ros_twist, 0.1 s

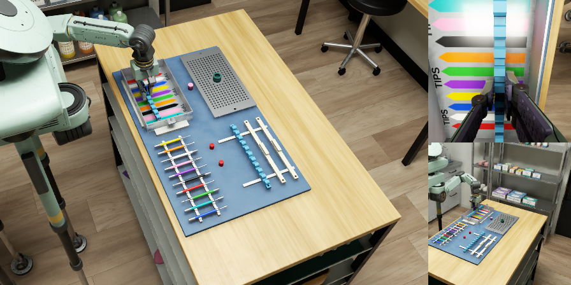R 517 150 54, 0 1 -100, -100 0 0, 13. Base. Camera 186 -983 1289, 30 54 -79, 91 -41 6

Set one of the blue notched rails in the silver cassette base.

twist: {linear: {x: 0.000, y: 0.001, z: -0.050}, angular: {x: 0.00, y: 0.00, z: 0.00}}
gripper: {position: 0.000}
cmd_vel: {linear: {x: 0.000, y: 0.000}, angular: {z: 0.00}}
